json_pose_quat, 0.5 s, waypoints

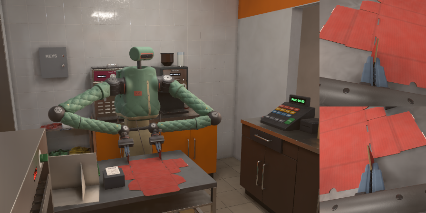R 521 -223 58, 74 -3 -67, -4 -100 0, 2. L 530 16 57, 74 -2 -67, -4 -100 -1, 2. Base. Camera 2336 -550 775, -93 30 -19, 31 95 -2
{"right": {"position": [0.521, -0.223, 0.058], "rotation": [0.007, 0.915, -0.017, 0.404], "gripper": 0.002}, "left": {"position": [0.530, 0.016, 0.057], "rotation": [0.004, 0.913, -0.019, 0.407], "gripper": 0.002}, "base": [0.000, 0.000, 0.000]}

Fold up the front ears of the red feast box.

{"right": {"position": [0.524, -0.220, 0.060], "rotation": [0.004, 0.924, -0.019, 0.382], "gripper": 0.000}, "left": {"position": [0.532, 0.019, 0.059], "rotation": [0.008, 0.922, -0.017, 0.386], "gripper": 0.000}}
